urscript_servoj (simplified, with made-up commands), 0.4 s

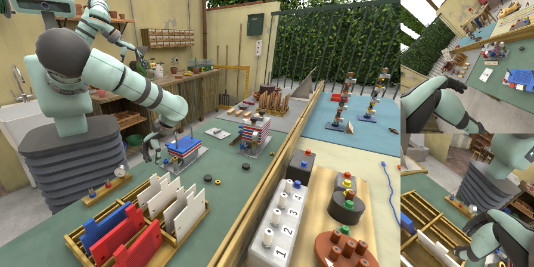R joints 72 108 -101 114 -85 89 48, 218 -455 178, -16 -26 -95, -47 87 -16, 30, tips 13 18 105, 17 61 105, 3 60 105. L joints 145 38 -86 120 -104 95 -97, 283 -47 452, -1 1 -100, -100 -3 1, 81, tips 13 10 103, 18 -89 104, 3 -90 105. Torso joints 320. Base. Camera 106 -1010 537, 43 79 -44, 87 -49 -3
right: servoj([1.2514, 1.8855, -1.7636, 1.9911, -1.4912, 1.5473, 0.8381])
right: rq_move(159)
right: set_thumb([0.013, 0.018, 0.105])
right: set_index([0.017, 0.061, 0.105])
right: set_middle([0.003, 0.060, 0.105])
left: servoj([2.5340, 0.6632, -1.4950, 2.0968, -1.8179, 1.6667, -1.6889])
left: rq_move(0)
left: set_thumb([0.013, 0.010, 0.103])
left: set_index([0.018, -0.089, 0.104])
left: set_middle([0.003, -0.090, 0.105])
set_torso([0.320])
set_base([0.000, 0.000, 0.0000])

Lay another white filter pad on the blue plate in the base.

right: servoj([1.1894, 1.8746, -1.8011, 1.8097, -1.3605, 1.6410, 0.5686])
right: set_thumb([0.012, 0.018, 0.104])
left: servoj([2.5337, 0.6651, -1.4954, 2.0982, -1.8181, 1.6667, -1.6894])
